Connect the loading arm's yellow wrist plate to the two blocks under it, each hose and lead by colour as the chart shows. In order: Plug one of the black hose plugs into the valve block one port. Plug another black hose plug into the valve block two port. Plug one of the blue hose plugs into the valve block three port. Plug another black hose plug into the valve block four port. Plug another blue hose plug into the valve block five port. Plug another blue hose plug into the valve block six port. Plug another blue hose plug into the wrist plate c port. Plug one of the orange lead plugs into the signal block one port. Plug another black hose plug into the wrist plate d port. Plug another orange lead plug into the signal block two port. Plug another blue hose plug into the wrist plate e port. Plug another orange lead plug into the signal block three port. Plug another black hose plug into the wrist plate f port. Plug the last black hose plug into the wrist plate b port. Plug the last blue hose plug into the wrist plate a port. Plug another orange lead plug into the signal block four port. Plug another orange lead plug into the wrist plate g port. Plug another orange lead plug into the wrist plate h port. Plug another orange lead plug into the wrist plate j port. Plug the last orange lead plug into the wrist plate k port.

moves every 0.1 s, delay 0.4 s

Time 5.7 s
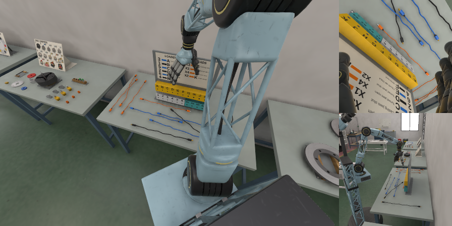C551 R521625429500600499409500459152t500408676i530590678m500590678r470590678e530508324

hold
R500489500
R500473500
R500461499
R500458499
R500459500
R500460500
R501459500
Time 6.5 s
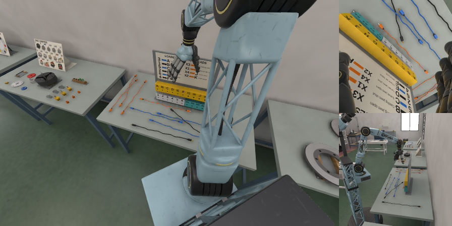C551 R521618429500600499409500459152t500408676i530590678m500590678r470590678e530508322

R501459500
R500470500
R500486500
hold
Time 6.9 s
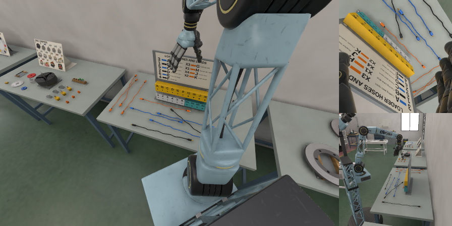C551 R521600429500600499409500459152t500408676i530590678m500590678r470590678e530506317

hold
hold
hold
Ri500503499r500503499
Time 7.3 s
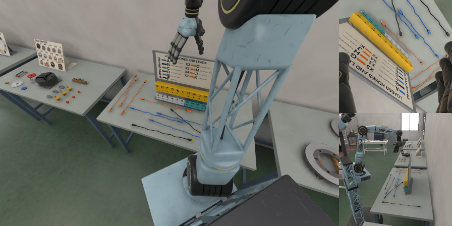C551 R521590429500600499409500460152t500408676i530590678m500590678r470590678e530505315

Ri500513494r500513494
Ri500520490r500520490
Ri500528483r500528483
Ri500522485r500522485
Ri500512491r500512491
Ri500506494r500506494
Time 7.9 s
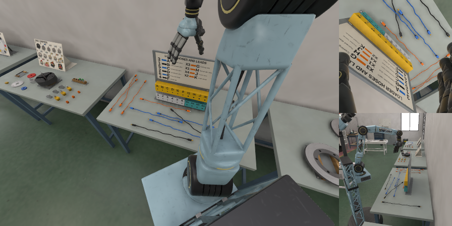C551 R521590429500600499409500460152t500408676i530597675m500590678r470597675e530506315

hold
hold
R500498500t500504500m500496500
R500496500t500507500m500493500
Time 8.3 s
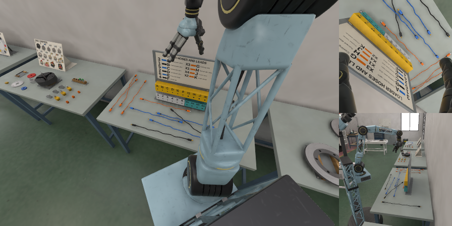C551 R521590429500600499409500460152t500407676i530622660m500590678r470622660e530506315

R500496500t500510500m500490500
Rt500511500m500490500
Rt500510499m500490499
Rt500508499m500490499
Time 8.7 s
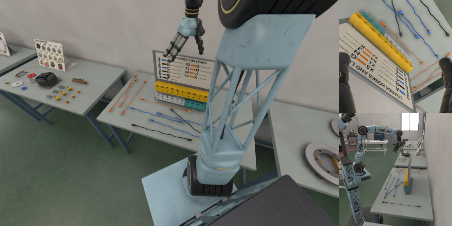C551 R521589429500600499409500460152t500411676i530619662m500586679r470619662e530505315

Rt500506499m500490499
Rt500506500m500490500 B499500501
Rt500507500m500489500 B493500508
Rt500508500m500488500 B482500521
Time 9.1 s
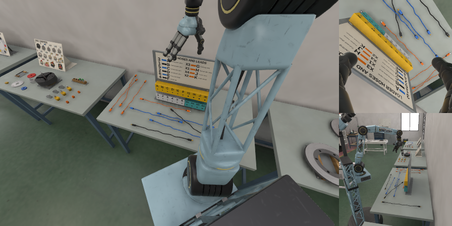C551 R521589429500600499409500460129t500422676i530619662m500574678r470619662e530505315

R499498498t500509500m500488500 B470499536
R499498497t500509500m500488500 B459498548
Rt500509500m500489498 B450497558
R500500499t500509500m500488492 B443497565
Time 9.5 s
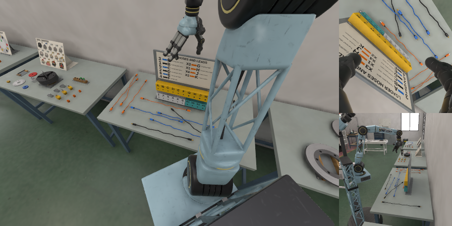C551 R522589429500600499409500460109t500429676i530619662m500562678r470619662e530506315

Rt500509500m500489488 B439496569
R500499499t500509500m500489485 B438496571
Rt500509500m500490490 B439496569
Rt500510495m500490494 B443497564
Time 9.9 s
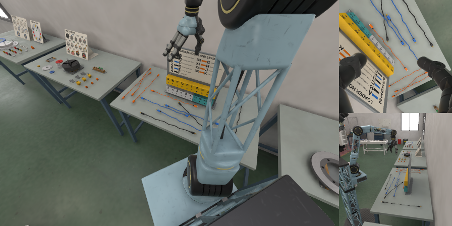C551 R521589429500600499409500460082t500440676i530619662m500545675r470619662e530506315

Rt500511490m500490498 B450497557
Rt500511485m500490499 B459498547
R500501502t500511486m500490500 B470499534
Rt500510490m500495500 B482499520
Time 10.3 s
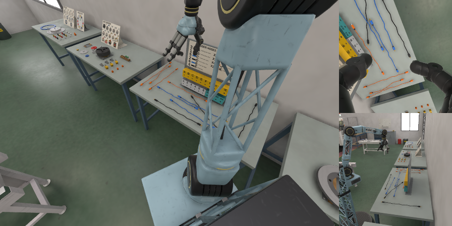C551 R521589429501600499409500460061t500448676i530619662m500533661r470619662e530506318

R502501502t500508495m500495500 B494500509
R501501502t500506499 B506500506
Rt500505501m500498500 B516500510
Rt500506501 B525500518
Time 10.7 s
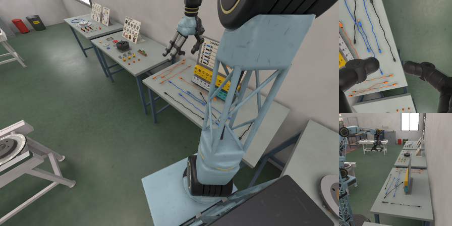C551 R521589429501600499409500460034t500463660i530619662m500521660r470619662e530505316

Rt500506500 B534500525
R498500500t500506500 B542501532
Rt500505500 B550501537
Rt500505500 B556502541
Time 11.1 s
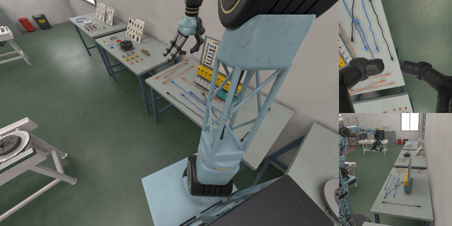C551 R521589429500600499409500460024t500471658i530619662m500518660r470619662e530505314

Rt500502499i500505496m500495498r500505496 B562502544
Rt500500499i500506495m500500501r500506495 B566503547
Rt500500499m500499500 B569503549
Rt500502500m500502501 B572503550
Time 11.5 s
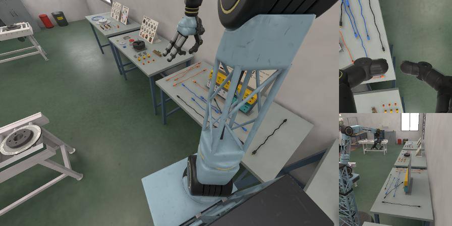C551 R521589429500600499409500460018t500477658i530619662m500518660r470619662e532505313

R499500500 B573503550
B572503551
Rm500501500 B570503550
B568503548
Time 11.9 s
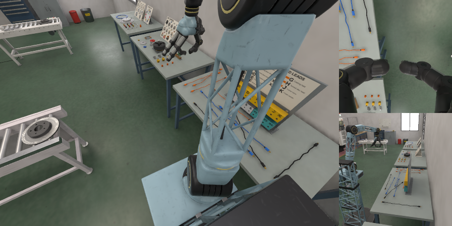C551 R521589429500600499409500460015t500478657i530624658m500516660r470624658e532505312

B564503545
B559503541
B552502536
B545502530
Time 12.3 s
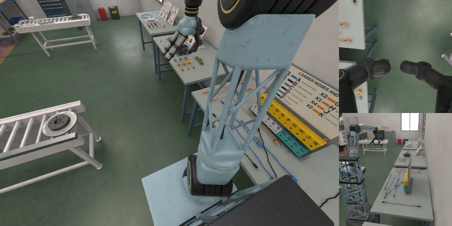C551 R521589429500600499409500460014t500480657i530625657m500517660r470625657e532506312

R502499499 B537501525
B529501519
B520501513
B510501507
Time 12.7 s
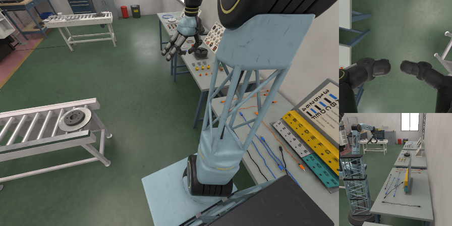C551 R521589429501600499409500460014t500480657i530625657m500518660r470625657e532506313

B503500500
R502499498 B500500494
B500500488
B500500483
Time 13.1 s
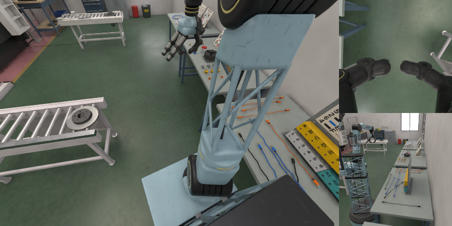C551 R521589429501600499409500460014t500480657i530625657m500518660r470625657e530506314

B499500478
R501500500 B499500472
B500500466
R501500501 B500500461
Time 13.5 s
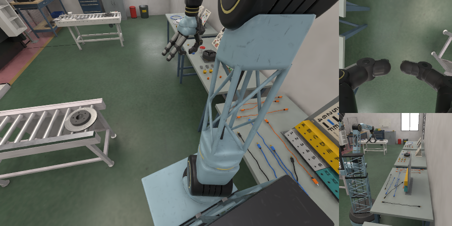C551 R521589429501600499409500460014t500480657i530625657m500518660r470625657e530505315

B500500457
B500500452
B500500447
R501500500 B500500443
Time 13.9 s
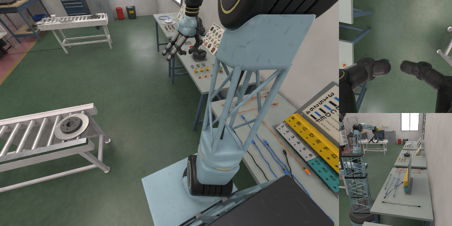C551 R522589429501600499409500460014t500480657i530625657m500518660r470625657e529506315

B500500439
R501500500 B500500435
B500500431
B500500428
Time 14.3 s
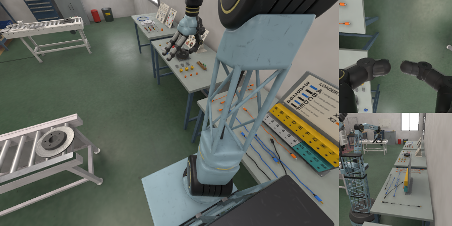C551 R522589429501600499409500460014t500480657i530625657m500518660r470625657e530506315

B500500425
B500500423
B500500421
B500500419
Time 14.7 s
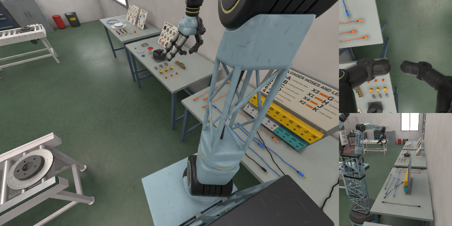C551 R522589429500600499409500460014t500480657i530625657m500518660r470625657e529506315

B500500418
B500500417
B500500416
B500500415
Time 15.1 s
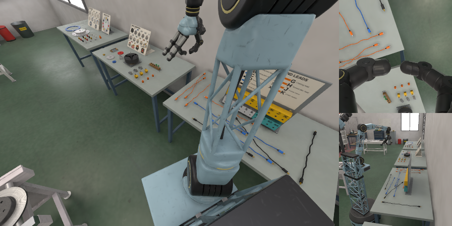C551 R522589429500600499409500460014t500480657i530625657m500518660r470625657e530506315

R501500500 B500500415
B500500416
B500500417
B500500419
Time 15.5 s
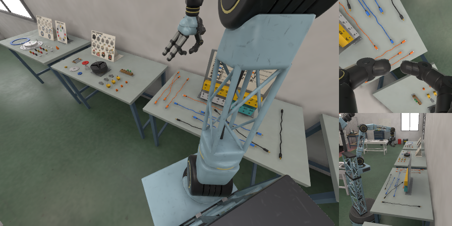C551 R522589429500600499409500460014t500480657i530625657m500518660r470625657e530506315

B500500420
B500500422
B500500425
B500500428
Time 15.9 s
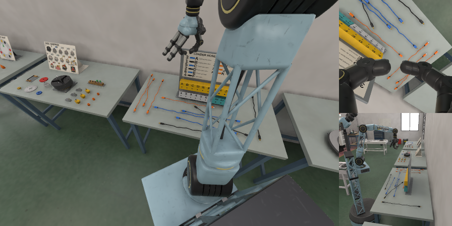C551 R522589429500600499409500460014t500480657i530625657m500518660r470625657e529506315

B500500430
B500500434
B500500438
R499500499 B500500442
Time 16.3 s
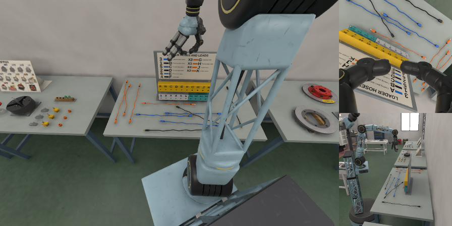C551 R522589429500600499409500460014t500480657i530625657m500518660r470625657e530506315

B500500445
B500500450
B500500455
R499499500 B500500460
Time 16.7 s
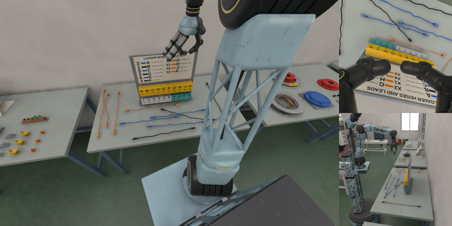C551 R522589429500600499409500460014t500480657i530625657m500518660r470625657e529506315

B500500465
B500500471
B500500476
B500500481
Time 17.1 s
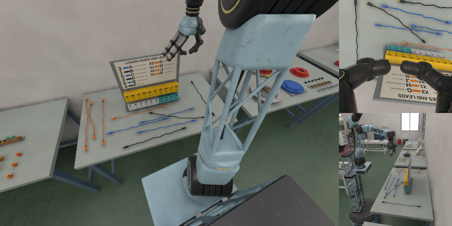C551 R522589429500600499409500460014t500480657i530625657m500518660r470625657e529506315

R499500500 B500500487
B500500493
hold
hold
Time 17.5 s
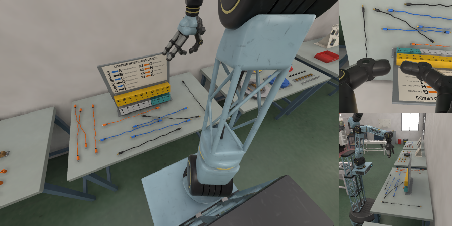C551 R522589429500600499409500460014t500480657i530625657m500518660r470625657e530506315

hold
hold
R500502500
R501505501499500499500
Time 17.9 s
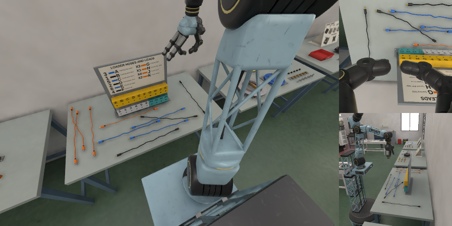C551 R522589429500600499409500460014t500480657i530625657m500518660r470625657e530506315

R502508502499501499500
R503512503498501498500
R505516503498502498500e504503511
R505519503497502497500e506504513
R507522504497502497500e506505515
R506525504496502496500e505505518
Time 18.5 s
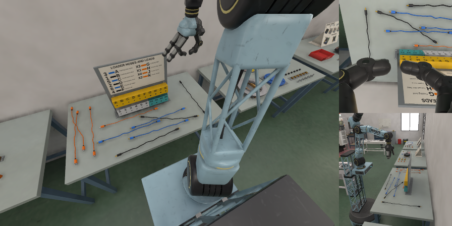C551 R522591429501600498408501460014t500480657i530625657m500518660r470625657e530506316

R507528504496502496500e507506519
R509531504496502496500e509507520
R510533504496502496500e511509521
R510534504496502496500e513510522
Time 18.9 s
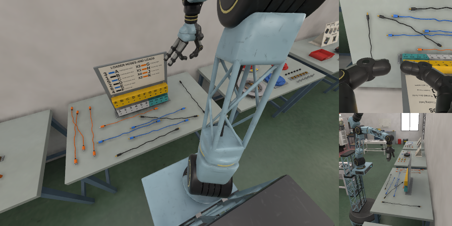C551 R524598431505600494407503462014t500480657i530625657m500518660r470625657e532507322

R510535504497502496500e515511523
R511536503497502496500e517511523
R511537502497502497500e519513523
R510537502497501497500e521514523
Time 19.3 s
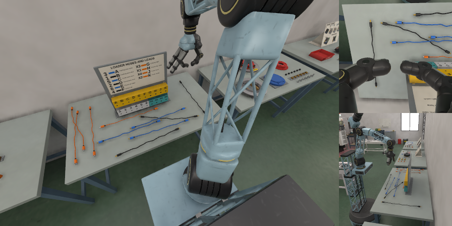C551 R528611432511599488407506465014t500480657i530625657m500518660r470625657e535511331

R510536502498501498500e524515522
R509535502498502498500e526516521
R509534501e528517520
R508533501500501499500e529518517
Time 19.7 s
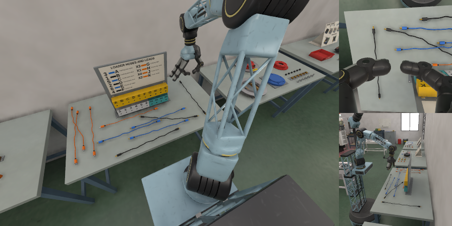C551 R532626433516597482406509467014t500480657i530625657m500518660r470625657e542516340

R507531501501501500500e531518515
R506529501501502501500e532519514
R505526502501502502500e533519512
R504524502502502502500e533520510
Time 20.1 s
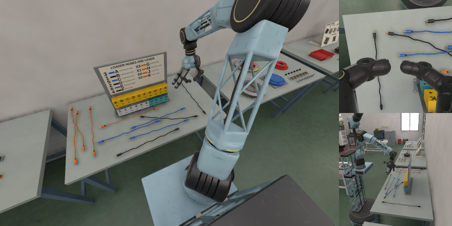C551 R537643434518596479406511469014t500480657i530625657m500518660r470625657e556524351

R503521502503502502500e534520507
R502519503504502503500e533520505
R502516504504502504500e533520503
R502513504504502504500e532520501
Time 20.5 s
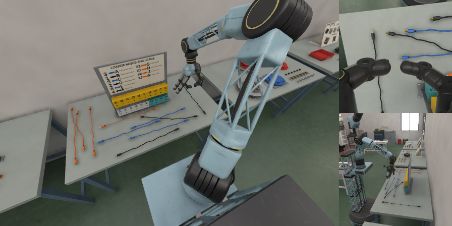C551 R539654435517596479405511471014t500480657i530625657m500518660r470625657e566531356

R502510504505502503500e531519499
R501508505505502503500e529518498
R501505505505502504500e527517497
R501504505505503504500e526516496
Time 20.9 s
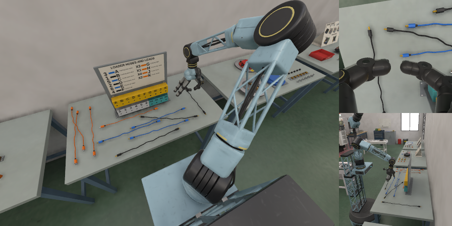C551 R540662436513598484404509475014t500480657i530625657m500518660r470625657e580539358

R502502504505503504500e523515496
R501501504504502503500e520513496
R501500504504502503500e518512496
R501499504503502503500e515510496
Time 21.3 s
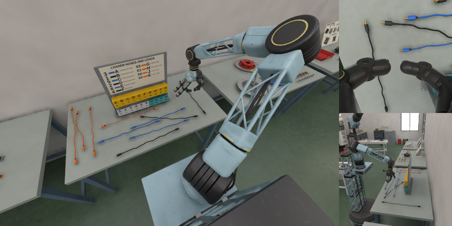C551 R540665439508599490403506478014t500480657i530625657m500518660r470625657e592547358

R501499503503502503500e512509496
R501499503
R501499502502501501500e507505498
hold
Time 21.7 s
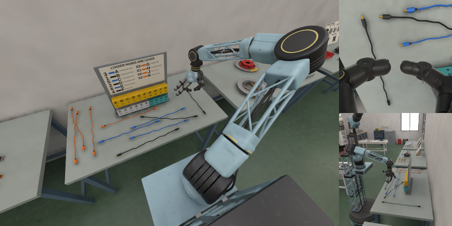C551 R541666441503600496402503482014t500480657i530625657m500518660r470625657e601553356

hold
hold
hold
R490503492500497500500
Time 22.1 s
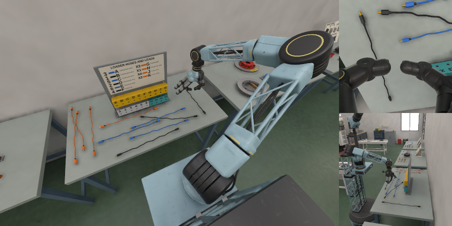C551 R541665442500600499401500484014t500480657i530625657m500518660r470625657e605555355

R478507483501494500500
R465510473501490501500e496498502
R457512467501486501500e495500504
R452514463501483501500e492500507
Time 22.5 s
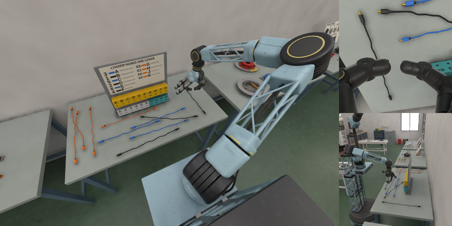C551 R541665442500600500401500484014t500480657i530625657m500518660r470625657e605556355

R449515460501481501500e490500510
R448515459501479502500e489502513
R449516459501478502500e488505517
R449516460501477503500e486508520
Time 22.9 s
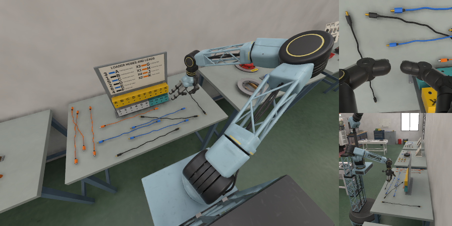C551 R529669432500600501404500471014t500480657i530625657m500518660r470625657e603554356

R447515459500475503500e482510523
R448515459500474503500e479512526
R448515459500474503500e476515529
R448516460500475503500e472517531
